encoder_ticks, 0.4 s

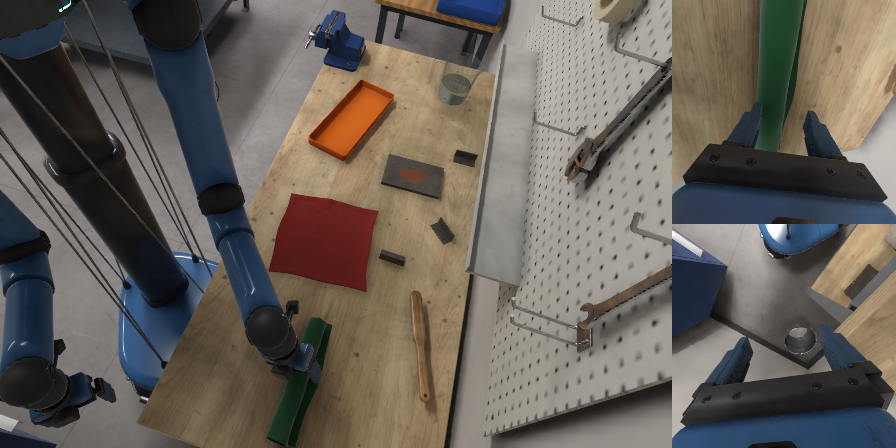R joints 15 -8 117 0 -108 0, 369 -293 947, 1 0 -100, 26 97 0, 94. L joints -19 24 78 -13 -89 -43, 615 84 970, 27 15 -95, 83 46 31, 59. Torso joints 806. Base. Camera 779 -78 1930, -35 42 -84, 68 73 8
2219,1952,3376,2048,821,2048,94,1829,2323,2931,1896,1032,1554,59,806,0,0,2048

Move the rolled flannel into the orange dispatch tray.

2218,1953,3374,2048,821,2049,94,1817,2309,2892,1890,1076,1592,59,806,0,0,2048
